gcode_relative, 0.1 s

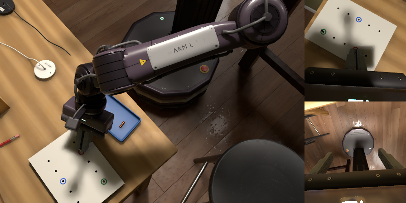R 307 24 309, 0 0 -100, 0 -100 0, 110. L 630 370 38, 45 27 -85, 50 -87 -2, 4. Camera 631 600 791, -26 -28 -92, -82 57 6

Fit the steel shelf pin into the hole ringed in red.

T2 G91 G1 X0.6 Y0.4 Z-1.1 A-1.1 B1.7 C0.0 S0.1
